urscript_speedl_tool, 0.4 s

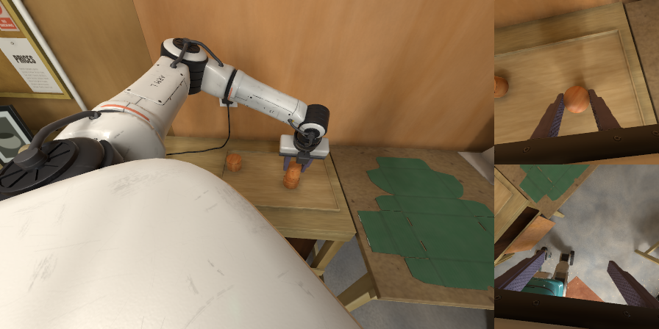R 380 82 -79, 0 100 0, 55 0 -84, 128. L 163 482 486, 4 93 36, 99 0 -12, 48. Base. Head 57 44. Camera 1358, 0 69 72, 100 0 0

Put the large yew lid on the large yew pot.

speedl(in_tool([0.000, 0.000, 0.000, 0.00, 0.00, 0.00]), a=5) # right
rq_move(0) # right
speedl(in_tool([-0.019, 0.001, 0.052, -0.01, 0.00, -0.01]), a=5) # left
rq_move(139) # left
set_base([0.000, 0.000, 0.000])
set_head([0.00, 0.00])
